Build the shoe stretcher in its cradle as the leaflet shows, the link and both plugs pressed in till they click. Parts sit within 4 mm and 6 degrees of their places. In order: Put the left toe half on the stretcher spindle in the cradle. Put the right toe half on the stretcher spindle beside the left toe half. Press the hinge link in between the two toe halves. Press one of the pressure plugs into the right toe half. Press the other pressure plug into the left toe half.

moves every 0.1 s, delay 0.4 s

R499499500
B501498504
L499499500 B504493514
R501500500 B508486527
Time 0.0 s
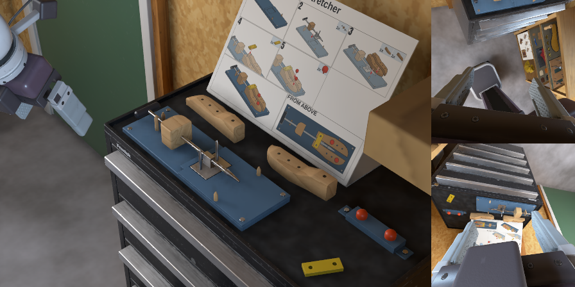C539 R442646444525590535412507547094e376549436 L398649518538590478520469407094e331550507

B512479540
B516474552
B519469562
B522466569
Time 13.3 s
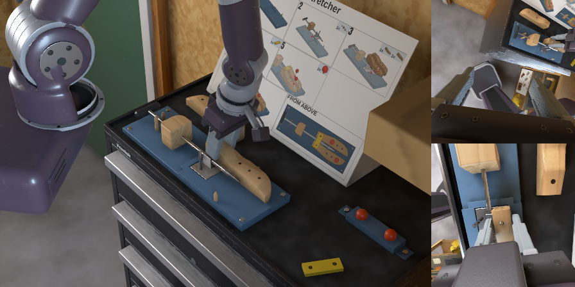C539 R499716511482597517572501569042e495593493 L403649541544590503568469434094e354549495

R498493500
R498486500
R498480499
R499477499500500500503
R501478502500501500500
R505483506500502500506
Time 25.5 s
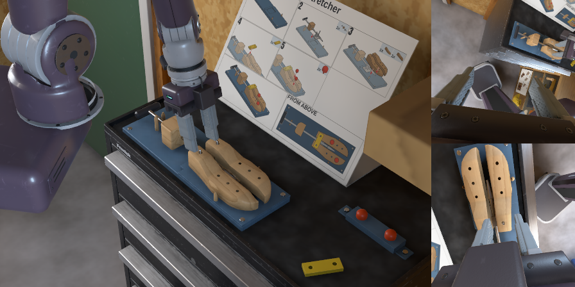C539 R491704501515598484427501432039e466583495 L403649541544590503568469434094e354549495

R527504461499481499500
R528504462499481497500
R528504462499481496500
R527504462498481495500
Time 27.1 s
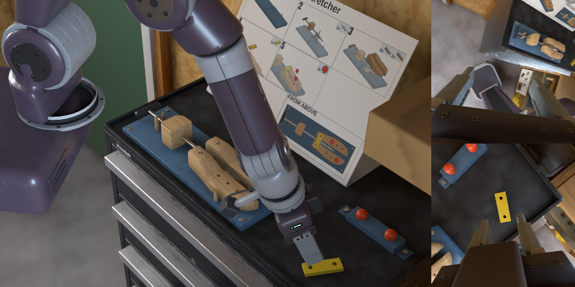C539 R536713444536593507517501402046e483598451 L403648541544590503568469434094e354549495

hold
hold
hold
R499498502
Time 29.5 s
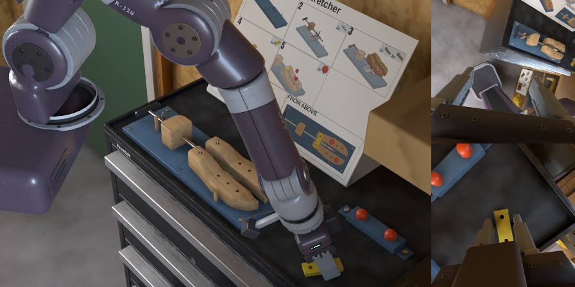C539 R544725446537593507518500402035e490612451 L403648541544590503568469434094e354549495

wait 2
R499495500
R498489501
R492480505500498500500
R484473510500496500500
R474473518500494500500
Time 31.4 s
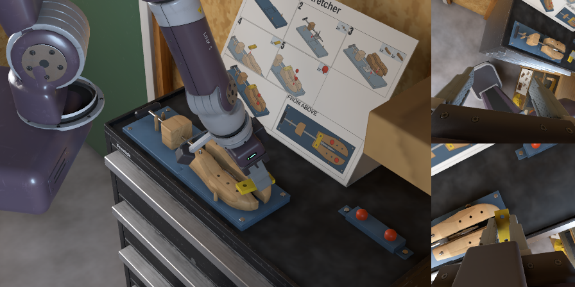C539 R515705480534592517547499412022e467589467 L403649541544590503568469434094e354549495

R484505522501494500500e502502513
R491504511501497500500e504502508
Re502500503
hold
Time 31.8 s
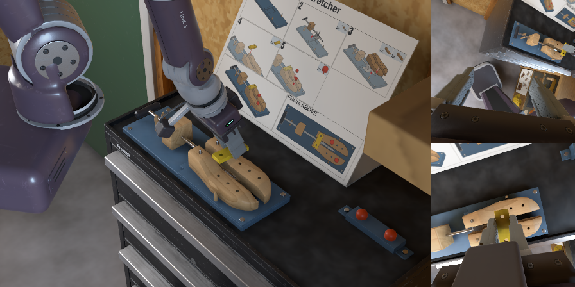C539 R503703498530593522560499420022e464585476 L403649541544590503568469434094e354549495

hold
hold
hold
R496500503
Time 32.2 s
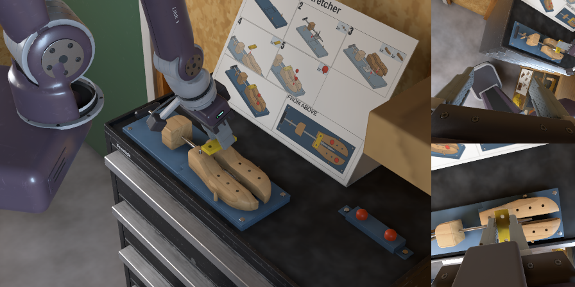C539 R499705504529593524564500423022e464586479 L403649541544590503568469434094e354549495

R493501506e499500506 Le500501500
R490502509500499500500e500500509
R489504510e501501511
R491505509e502503511
R494506506e504504510
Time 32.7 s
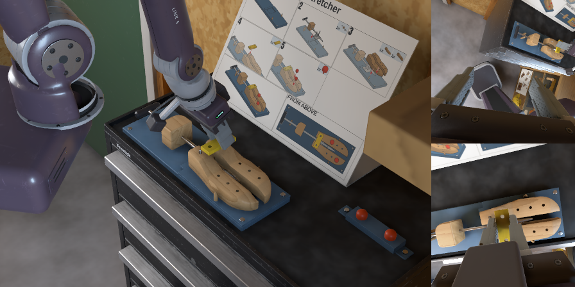C539 R499705504529593524564500423022e464586479 L403649541544590503568469434094e354549495

R496506502e506504508
R498505501e507503507 Le500500501
R499504500e506503506
R499504499e506503505 Le500501500
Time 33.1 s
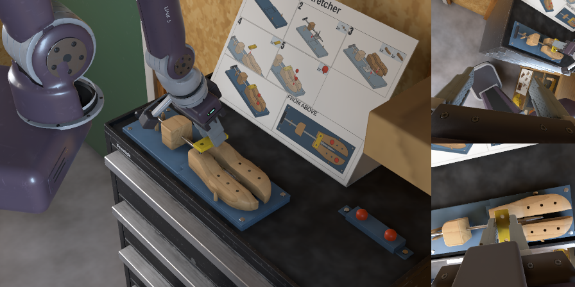C539 R495707509529593524565500424022e464586484 L403649541544590503568469434094e354549495

R499505499e505504504
R499506499e506505505
R499506499e507505507 Le500501500
R499508499e507507506
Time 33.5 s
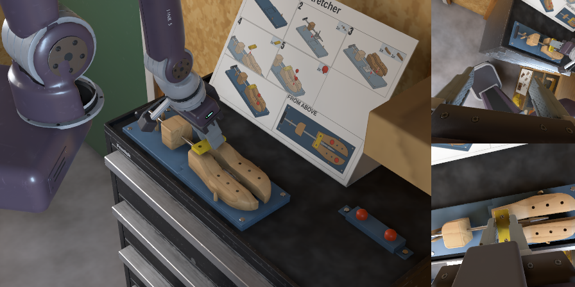C539 R494709510528593525565500424022e467588487 L403649541544590503568469434094e354549495

R499510499e505508505
R499510499e504509504
Re503508503
R499509499499500501500
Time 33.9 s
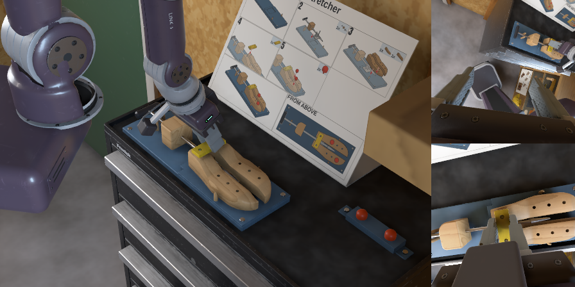C539 R494711510529592525565500424022e469589489 L403648541544590503568469434094e354549495

R499504499
R499499499
R499498499
hold
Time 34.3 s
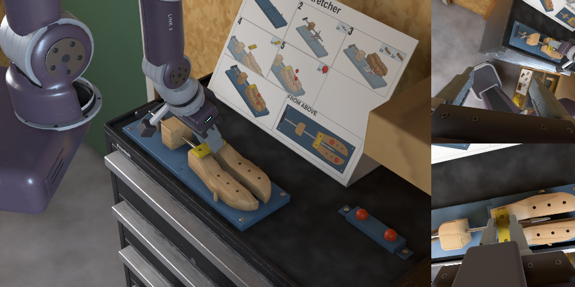C539 R494711510530592526565500424022e470590489 L402648541544590504568469434094e354550495

R499498499
hold
R499498499500500500510
hold
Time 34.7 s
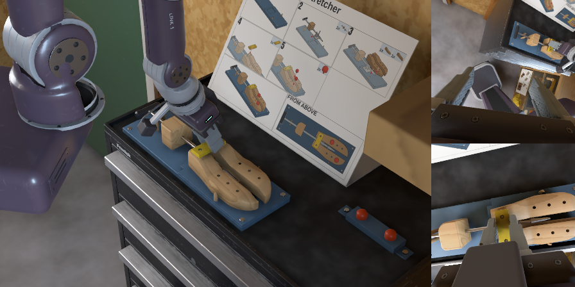C539 R494711510529592525565500424022e469589489 L403649541544590503568469434094e354550495

R499499500
hold
R499500499
hold
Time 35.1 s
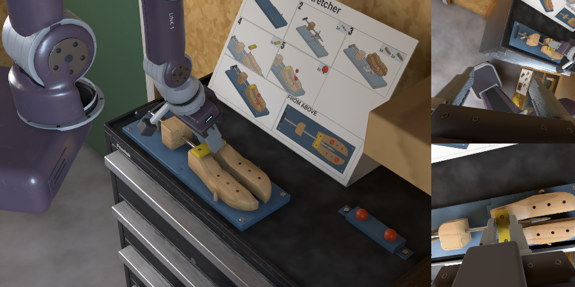C539 R494711510529592525565500424024e469589489 L403648541544590503568469434094e353550495

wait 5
R499500499
hold
hold
hold
R500493499
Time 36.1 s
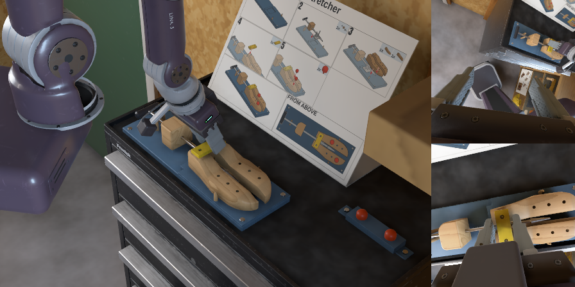C539 R494711510529592525565500424032e469589489 L403649541544590503568469434094e354550495

R501486499
R505483495500502500500e500485495 Le500501500
R513484491500504500503e507486494
R526491484500507500500e514493490
R537498478500510499500
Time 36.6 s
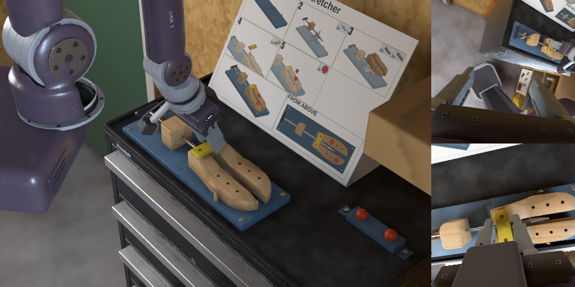C539 R494709509529592525565500424032e469588488 L403649541544590503568469434094e354550495

R541504473500512499500
R543505472500513499500
R543505472500513498500
R543504472500512498503
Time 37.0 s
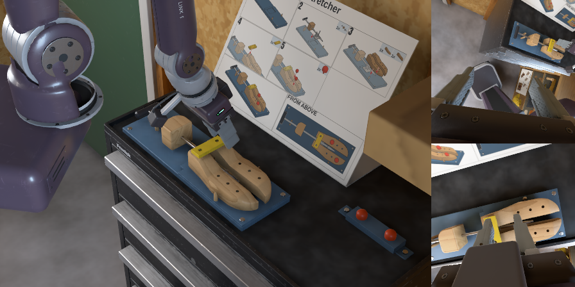C539 R500704506530592523561500420035e472583485 L403648541544590503568469434094e354549495

R542504472500512498500
R542504473500513498500
R543503473500513498500
R544502473500513499500
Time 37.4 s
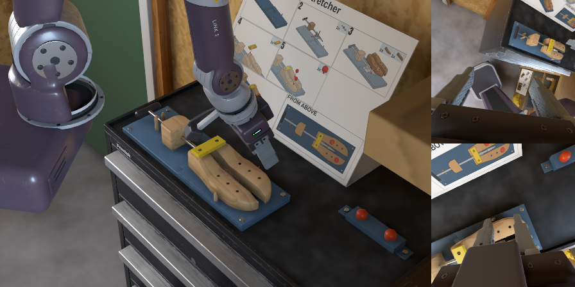C539 R521707493535592518544500410037e481586478 L403648541544590503568469434094e354549495

R543502473500512499500
R540502475500511498500
R532504481499508498500
R523505488499506499500
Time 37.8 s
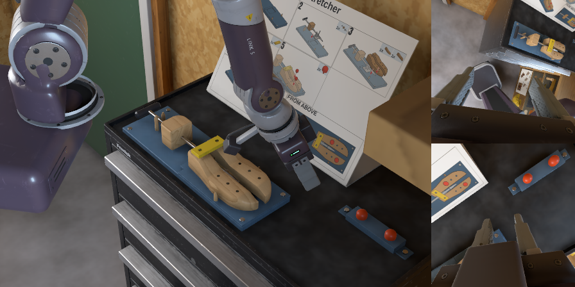C539 R539709482539591511527500404038e490591472 L403648541544590503568469434094e354549495

R512503494
R504500498500501499500
hold
hold
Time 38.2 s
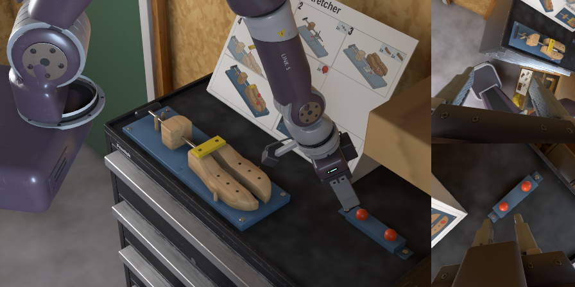C539 R555711473542591505513500401038e498596468 L403648541544590503568469434094e354549495

R504511502
R510521505500499500500
R511522505
R509518503
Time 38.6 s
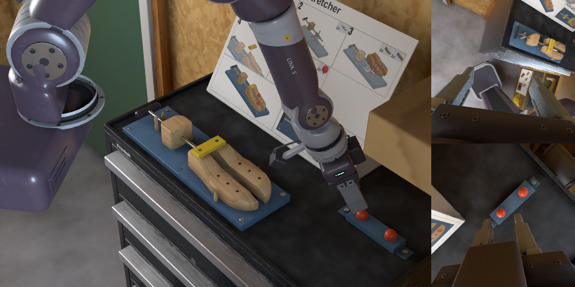C539 R557711472542590505511500401038e500598468 L403649541544590503568469434094e354549495

R506512502
R503506501
R500502500
hold
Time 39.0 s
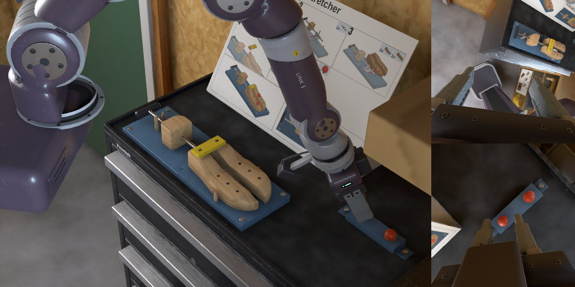C539 R561718473542591505512500401038e503605468 L403648541544590503568469434094e354549495

hold
R500499500500500500492
hold
hold
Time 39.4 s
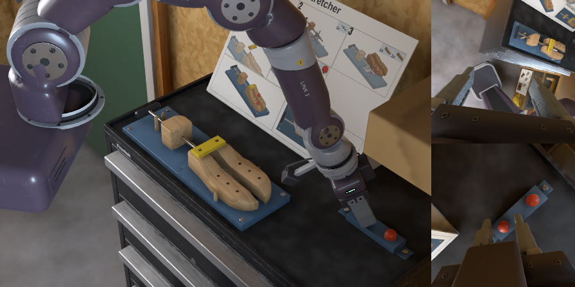C539 R563722474542591505512500401038e505609469 L403649541544590503568469434094e354549495

hold
hold
R498499500500500500469
hold
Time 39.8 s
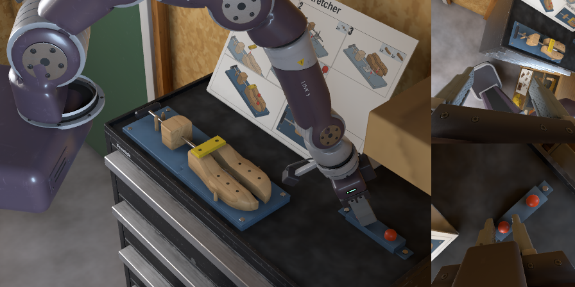C539 R563722474542591505512500401030e505609469 L403649541544590503568469434094e354549495

hold
hold
hold
hold
R499492500
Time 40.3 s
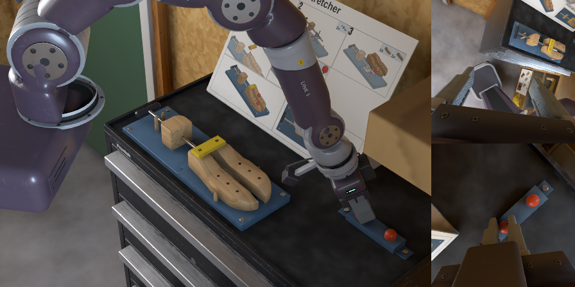C539 R563722474542591505512500401018e505609469 L403649541544590503568469434094e354549495

R498484500
R491478501500498500500
R480477503500496500500
R464482505500493500500
R451489507500491500500
R445494509500489500500
R443496509500488500500
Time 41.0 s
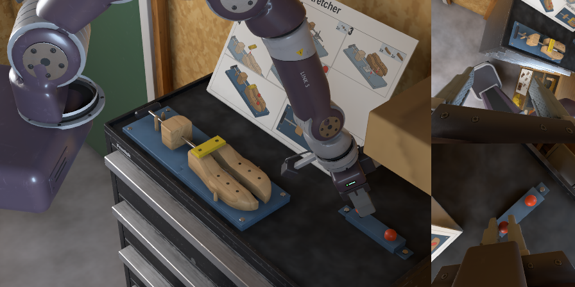C539 R562717474542591505513500401018e504604469 L403649541544590503568469434094e354549495

R443496509500489501500
R444494509501489501500
R444493508501489501500
R447494508500489500500
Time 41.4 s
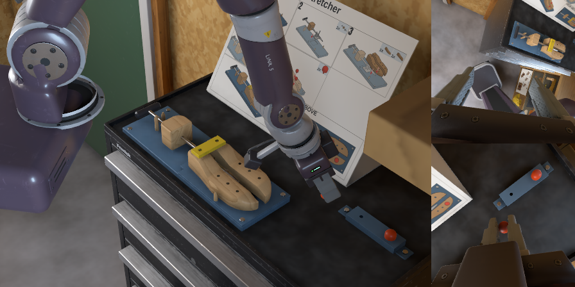C539 R546711476542590510523499403018e495594469 L403649541544590503568469434094e354549495

R458498506500491500500
R471502504500494501500
R485502502
R495501501
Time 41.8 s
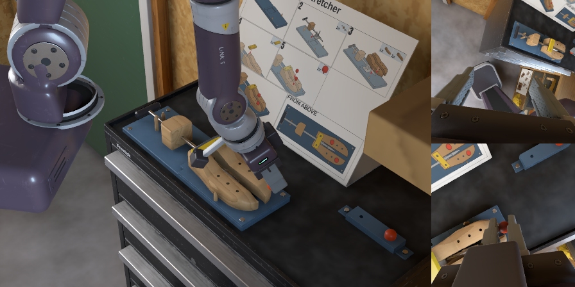C539 R520709481539590517541500409018e486589469 L403649541543590503568469434094e354549495

R499500500
hold
R499500500
R498503500
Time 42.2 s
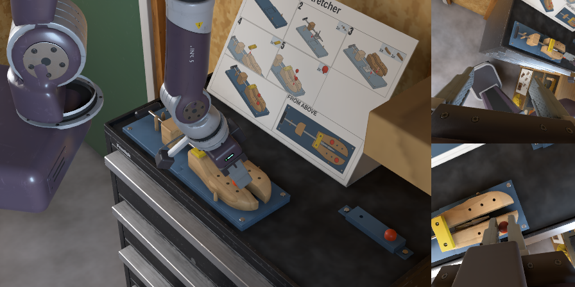C539 R507709483537590521549500413018e482588470 L403649541544590503568469434094e354549495

R498506501
R499506501
R499505500
R499504500
